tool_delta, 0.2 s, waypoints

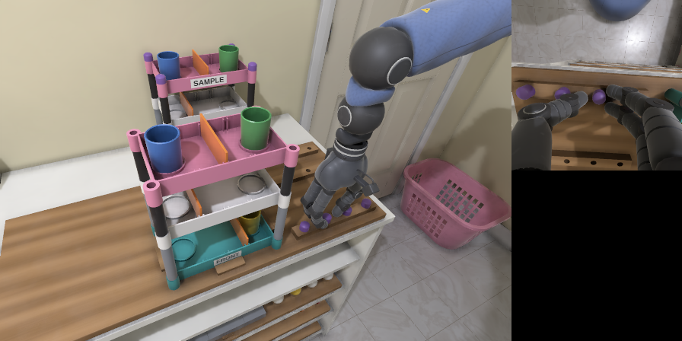R 198 523 463, 1 100 0, -90 1 -44, 27, tips 0 -26 176, 15 24 178, -15 24 178. Base. Camera 577, 4 66 75, 100 -6 0

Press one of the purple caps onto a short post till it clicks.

R500499500500500500501t500500500i500501500m500501500 B500500500
